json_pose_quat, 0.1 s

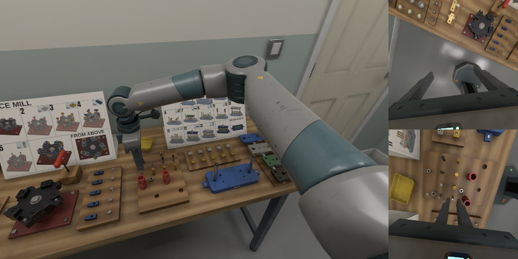R 627 -26 915, -1 0 -100, -99 13 1, 21. L 391 403 1124, -1 0 -100, 41 -91 0, 128. Base. Camera 135 -31 1419, 73 -32 -61, -39 -92 0
{"right": {"position": [0.627, -0.026, 0.915], "rotation": [0.004, 0.660, -0.752, -0.001], "gripper": 0.021}, "left": {"position": [0.391, 0.403, 1.124], "rotation": [0.001, 0.978, 0.209, -0.003], "gripper": 0.128}, "base": [0.000, 0.000, 0.000]}

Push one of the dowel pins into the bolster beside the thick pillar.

{"right": {"position": [0.629, -0.022, 0.903], "rotation": [0.000, 0.660, -0.751, -0.001]}, "left": {"position": [0.391, 0.403, 1.125]}}
